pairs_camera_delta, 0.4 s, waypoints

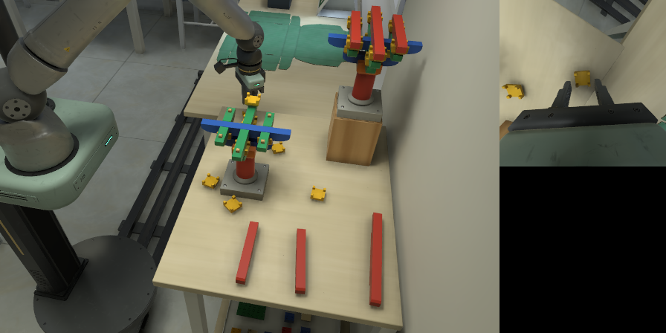R -2 -187 1220, -1 71 70, -38 -65 66, 44. Base. Camera 1524, 1 -71 -70

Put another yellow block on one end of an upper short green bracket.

position x=+1 y=+26 z=+24 | base forward=+0 left=+0 turn_left=+0.0
